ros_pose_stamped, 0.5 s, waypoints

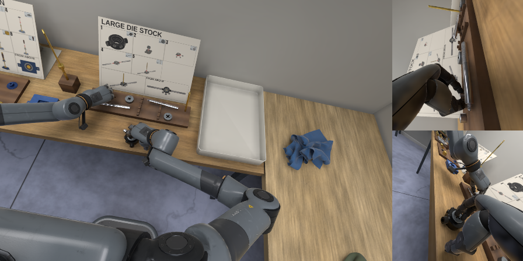R 475 -33 36, 10 10 -99, 50 85 14, 60, tips 17 8 124, 27 85 125, 6 84 124, -13 40 67. L 666 171 38, 70 25 -67, -51 84 -22, 4, tips 16 -32 124, 25 -60 126, 6 -44 74, -13 -40 66. Base. Camera 112 -178 882, 48 -8 -87, 15 -97 18
right_pose: {position: {x: 0.4754, y: -0.0325, z: 0.0364}, orientation: {x: 0.263, y: 0.962, z: 0.063, w: 0.033}}
right_gripper: {position: 0.0599}
right_thumb: {thumb_x: 0.0167, thumb_y: 0.0082, thumb_z: 0.1240}
right_index: {index_x: 0.0270, index_y: 0.0848, index_z: 0.1245}
right_middle: {middle_x: 0.0056, middle_y: 0.0844, middle_z: 0.1243}
right_ring: {ring_x: -0.0131, ring_y: 0.0401, ring_z: 0.0665}
left_pose: {position: {x: 0.6664, y: 0.1712, z: 0.0375}, orientation: {x: -0.287, y: 0.868, z: 0.010, w: 0.406}}
left_gripper: {position: 0.0036}
left_thumb: {thumb_x: 0.0160, thumb_y: -0.0319, thumb_z: 0.1240}
left_index: {index_x: 0.0247, index_y: -0.0602, index_z: 0.1256}
left_middle: {middle_x: 0.0056, middle_y: -0.0437, middle_z: 0.0744}
left_ring: {ring_x: -0.0131, ring_y: -0.0402, ring_z: 0.0663}
base: {forward: 0.0000, left: 0.0000, turn_left: 0.000}

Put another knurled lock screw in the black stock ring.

right_pose: {position: {x: 0.4749, y: -0.0334, z: 0.0254}, orientation: {x: 0.264, y: 0.963, z: 0.047, w: 0.027}}
right_gripper: {position: 0.0632}
right_thumb: {thumb_x: 0.0168, thumb_y: 0.0082, thumb_z: 0.1240}
right_index: {index_x: 0.0271, index_y: 0.0851, index_z: 0.1251}
right_middle: {middle_x: 0.0056, middle_y: 0.0904, middle_z: 0.1263}
right_ring: {ring_x: -0.0131, ring_y: 0.0401, ring_z: 0.0667}
left_pose: {position: {x: 0.6684, y: 0.1717, z: 0.0358}, orientation: {x: -0.287, y: 0.868, z: 0.009, w: 0.405}}
left_gripper: {position: 0.0001}
left_thumb: {thumb_x: 0.0171, thumb_y: -0.0354, thumb_z: 0.1226}
left_index: {index_x: 0.0246, index_y: -0.0531, index_z: 0.1233}
left_middle: {middle_x: 0.0056, middle_y: -0.0437, middle_z: 0.0688}
left_ring: {ring_x: -0.0132, ring_y: -0.0402, ring_z: 0.0608}
